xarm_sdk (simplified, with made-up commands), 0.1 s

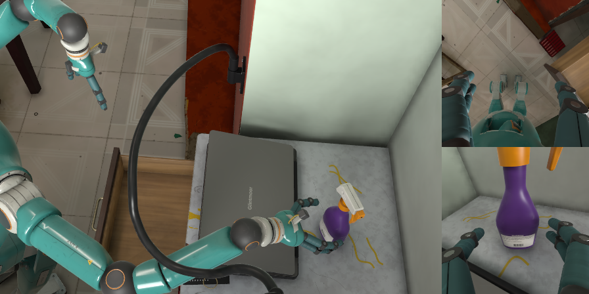R 651 -750 840, 86 -34 -39, -37 -93 -1, 104, tips 0 -61 146, 12 61 147, -12 59 147. L 438 -38 858, 0 0 -100, 0 -100 0, 126, tips 0 75 145, 12 -74 147, -12 -74 147. Camera 44 -980 2032, 39 39 -83, 75 -66 4
right.set_servo_cartesian([651.3, -749.7, 839.8, -178.6, -66.9, -22.9])
right.set_gripper_position(699)
right.move_thumb(0.0, -60.7, 145.8)
right.move_index(11.5, 60.8, 147.0)
right.move_middle(-11.5, 59.3, 146.6)
left.set_servo_cartesian([437.8, -37.6, 857.7, 179.9, -0.1, 0.0])
left.set_gripper_position(850)
left.move_thumb(0.0, 75.1, 145.4)
left.move_index(11.5, -74.0, 146.6)
left.move_middle(-11.5, -74.0, 146.6)

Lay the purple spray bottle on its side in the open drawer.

right.set_servo_cartesian([669.1, -756.1, 831.2, -178.5, -66.6, -22.8])
right.set_gripper_position(665)
right.move_thumb(0.0, -59.9, 145.6)
right.move_index(11.5, 56.8, 147.0)
right.move_middle(-11.5, 54.5, 146.6)
left.set_servo_cartesian([437.9, -37.5, 857.6, 179.9, 0.0, 0.0])
